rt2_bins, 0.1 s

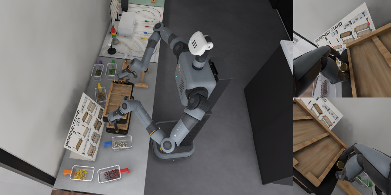R 506 -218 223, 0 -1 -100, 100 -7 0, 21, tips 17 20 123, 26 72 125, 6 44 75, -13 40 66. L 584 117 219, 0 1 -100, -99 -11 0, 20, tips 17 -21 124, 26 -71 125, 6 -44 74, -13 -40 67. Base. Camera 488 742 1462, -10 -54 -84, -99 12 5

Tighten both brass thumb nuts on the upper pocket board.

0 128 128 128 128 128 129 199 128 128 128 128 128 128 128 128 128 128 128 128 128 128 128 128 128 128 202 128 128 128 128 128 128 128 128 128 128 128 128 128 128 128
